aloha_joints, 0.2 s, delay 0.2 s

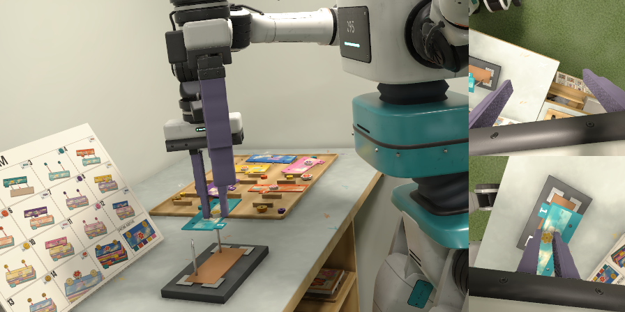R joints 97 -6 -101 72 -79 82 -3, 437 91 127, -2 -1 -100, 98 -18 -1, 21. L joints -24 124 29 97 121 -87 22, 426 397 290, 0 0 -100, 0 100 0, 128. Torso joints 350. Base. Camera 447 1102 462, -5 -97 -23, -99 8 -11
[-0.424, 2.170, 0.509, 1.688, 2.107, -1.519, 0.380, 1.00, 1.690, -0.101, -1.757, 1.265, -1.382, 1.436, -0.055, 0.16, 0.350, 0.000, 0.000, 0.000]

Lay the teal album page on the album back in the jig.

[-0.424, 2.168, 0.509, 1.687, 2.107, -1.519, 0.379, 1.00, 1.656, -0.134, -1.778, 1.218, -1.408, 1.397, -0.009, 0.13, 0.350, 0.000, 0.000, 0.000]
